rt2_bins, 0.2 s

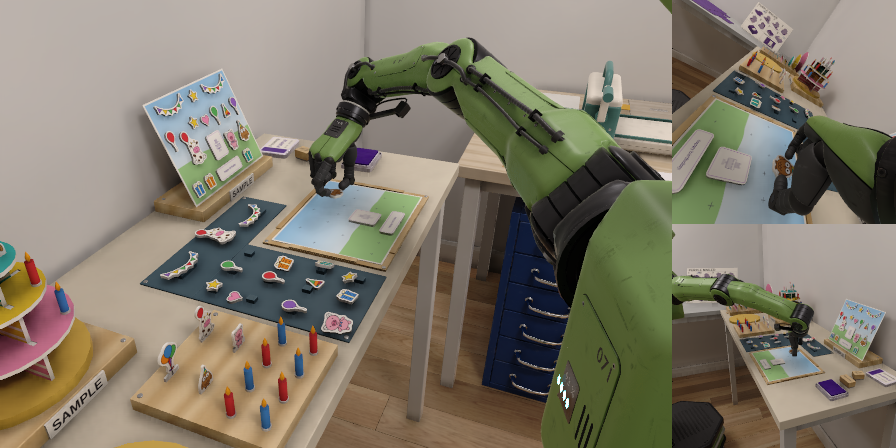R 359 -627 37, 6 8 -99, 60 80 10, 16, tips 18 25 107, 17 67 109, 6 45 64, -10 42 57. Base. Camera 285 302 522, 6 -86 -51, -100 -7 -1

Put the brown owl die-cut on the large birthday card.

0 99 108 126 125 128 121 253 128 128 128 128 128 128 128 128 128 128 128 128 128 128 128
